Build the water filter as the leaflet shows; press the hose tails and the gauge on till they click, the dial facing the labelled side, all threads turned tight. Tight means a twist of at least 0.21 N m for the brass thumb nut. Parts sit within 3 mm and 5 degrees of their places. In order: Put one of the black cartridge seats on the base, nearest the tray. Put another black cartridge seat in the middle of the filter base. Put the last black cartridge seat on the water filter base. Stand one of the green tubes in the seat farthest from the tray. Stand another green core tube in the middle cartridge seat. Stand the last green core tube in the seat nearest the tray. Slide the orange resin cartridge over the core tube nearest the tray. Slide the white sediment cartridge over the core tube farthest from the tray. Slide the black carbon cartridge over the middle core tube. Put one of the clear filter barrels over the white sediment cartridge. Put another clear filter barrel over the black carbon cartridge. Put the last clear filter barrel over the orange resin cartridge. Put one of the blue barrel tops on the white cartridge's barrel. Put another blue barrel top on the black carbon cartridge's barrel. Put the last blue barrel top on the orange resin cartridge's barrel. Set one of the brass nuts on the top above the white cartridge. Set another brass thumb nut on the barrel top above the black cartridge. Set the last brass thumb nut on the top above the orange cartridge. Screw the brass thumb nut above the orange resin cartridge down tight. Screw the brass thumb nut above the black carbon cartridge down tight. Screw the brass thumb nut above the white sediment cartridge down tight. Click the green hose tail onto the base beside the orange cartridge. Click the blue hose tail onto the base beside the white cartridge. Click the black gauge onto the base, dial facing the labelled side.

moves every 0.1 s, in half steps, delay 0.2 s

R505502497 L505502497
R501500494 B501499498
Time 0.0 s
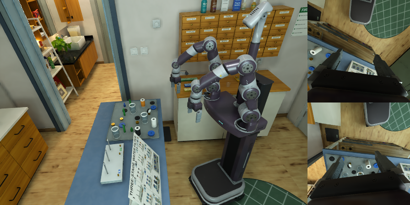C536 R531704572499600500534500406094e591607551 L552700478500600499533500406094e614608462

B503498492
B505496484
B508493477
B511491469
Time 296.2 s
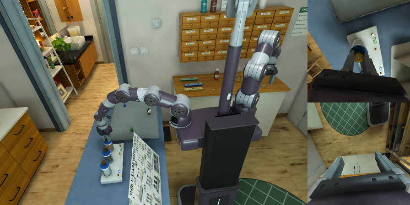C536 R678673525500600500401500490094e646581482 L400743477501600500581499442027e456635466

L511504495502606499500
L509504496500606500500
L509504496500604500500
L510504497500604500500
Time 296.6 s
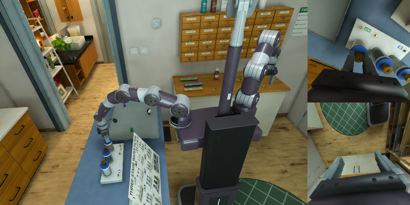C536 R678673525500600500401500490094e646581482 L400743477501600500516500401027e456636466

L510502497500606500500
L510502497500606500500
L510502497500604500500
L510502497500604500500
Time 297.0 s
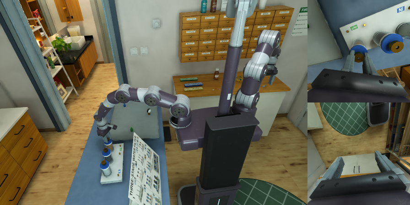C536 R677673525500600500401500490094e646582482 L400744476501600500434500425027e456636466

L510502497502604499500
L512502499502604499500
L512502499500604500500
L512502499500604500500
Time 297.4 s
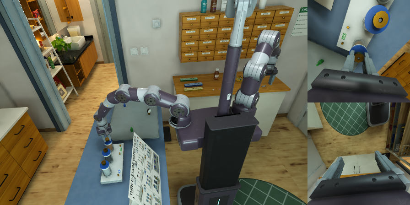C536 R678673525500600500401500490094e647582482 L400744476501600500401501485027e456636466

L512502499500604500500
L512502499500604500500
L512502499500604500500
L513502498500604500500
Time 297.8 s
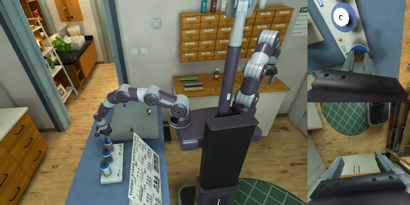C536 R677673525500600500401500490094e647582482 L400744476501600500419501559027e456636466

L513502498500598500500
L513502498500560497500
L513502498500522497500
hold
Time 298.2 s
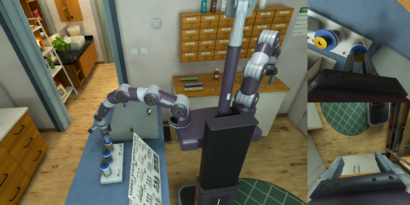C536 R678673525500600500401500490094e647582482 L400744476500600500479500598027e456636466

hold
L513502498500498500510
L513502498500498500508
hold
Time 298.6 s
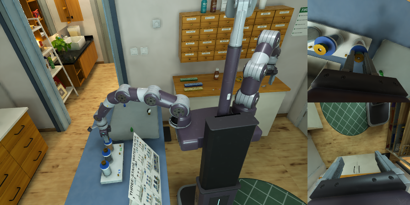C536 R678673525500600500401500490094e647582482 L400744476500600500483500598027e456636466

hold
L512500496499492498500
L512500496499456498500
L510500497500418500500
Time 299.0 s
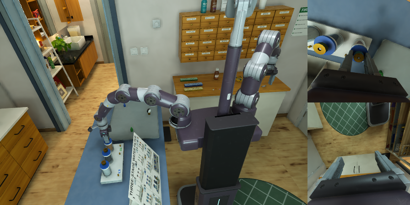C536 R678673525500600500401500490094e647582482 L400744476500600500481500598035e456636466

L510502497500400500500
L510502497499396498500
L510500497499396498500
L513500498497396500500
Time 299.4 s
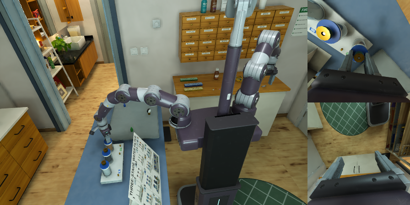C536 R678673525500600500401500490094e647582482 L400744476501600500429501570035e456636466

L513502498497394500500
L513502498500396500500
L513502498500396500500
L512500496499396498500
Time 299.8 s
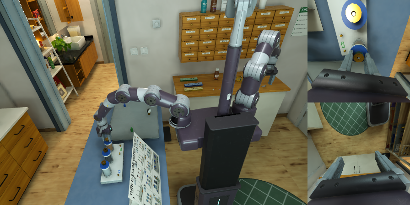C536 R678673525500600500401500490094e647582482 L400744476501600499400501499035e456636466

L512500496499396498500
L510502497500396500500
L512502499500396500500
L510500497499398498500
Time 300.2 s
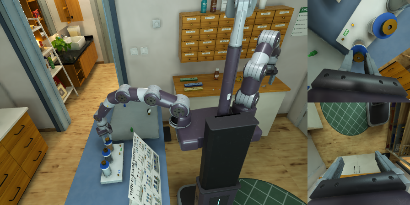C536 R678673525500600500401500490094e647582482 L400744476501600500430501428035e456636466

L510498497499396498500
L510500497498396501500
L510500497498396501500
L509500499500396500500
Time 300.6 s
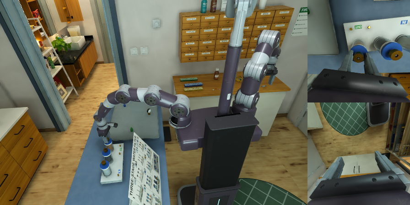C536 R678673525500600500401500490094e647582482 L401744476501600500511500401035e456636466

L507498500500396500500
L507500500500396500500
L506498498498396501500
L508498497498396501500
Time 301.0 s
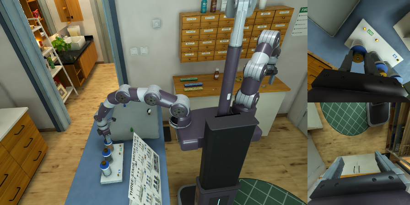C536 R678673525500600500401500490094e647582482 L401744476502600500571499430035e456636466

L507498500498396501500
L507500500498396501500
L508500497498396501500
L508498497500396503500
